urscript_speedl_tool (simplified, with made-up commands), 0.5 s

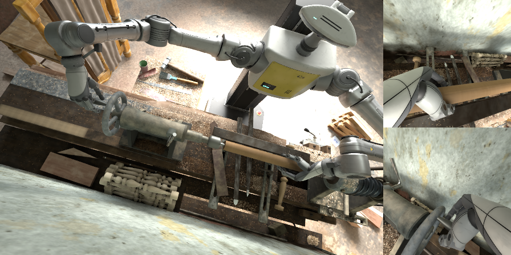R -268 663 297, 25 96 -11, -8 -9 -99, 23, tips 14 24 134, 17 78 136, 7 47 80, -11 43 72. L 470 748 112, -53 57 63, 19 -64 74, 24, tips 15 -31 134, 25 -73 136, 6 -69 135, -11 -64 131. Camera 1717, 11 95 31, 99 -11 0

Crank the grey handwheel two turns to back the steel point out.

right: speedl(in_tool([0.000, 0.001, 0.003, 0.00, 0.00, 0.00]), a=5)
right: rq_move(232)
right: set_thumb([0.002, 0.018, 0.000])
right: set_index([0.000, -0.019, 0.000])
right: set_middle([0.000, 0.000, 0.000])
right: set_ring([0.000, 0.000, 0.000])
left: speedl(in_tool([0.000, 0.000, 0.000, 0.00, 0.00, 0.00]), a=5)
left: rq_move(203)
left: set_thumb([0.000, 0.004, 0.002])
left: set_index([0.001, -0.005, 0.001])
left: set_middle([0.000, 0.000, 0.000])
left: set_ring([0.000, 0.000, 0.000])
